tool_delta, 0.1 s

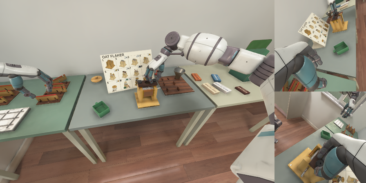R 115 399 577, 0 100 0, -91 0 -42, 30, tips 21 32 153, 30 83 154, 5 83 155. L -488 341 387, 0 100 0, -65 0 -76, 48, tips 21 -24 153, 30 -92 155, 6 -92 154. Base. Head -30 41. Camera 566, 0 66 75, 100 0 0

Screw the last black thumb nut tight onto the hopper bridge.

R503499501500500495495t500501500i500496500m500494500 L500500500t500500500i500500500m500501500 B500500500
